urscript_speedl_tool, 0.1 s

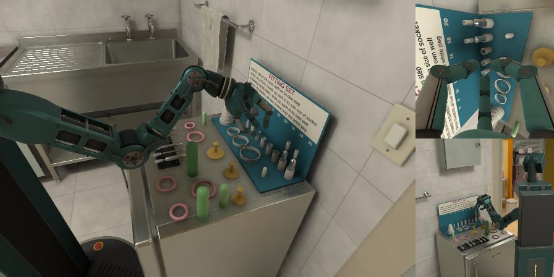R 162 393 572, 57 82 7, -81 55 22, 21, tips 0 -19 153, 16 9 152, -17 10 153. Base. Camera 588, 1 61 79, 100 -2 0

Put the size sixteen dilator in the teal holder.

speedl(in_tool([0.031, 0.170, -0.167, 0.42, -0.02, -0.19]), a=5)
rq_move(218)
set_thumb([0.000, 0.000, 0.000])
set_index([0.000, 0.000, 0.000])
set_middle([0.000, 0.000, 0.000])
set_base([0.000, 0.000, 0.00])
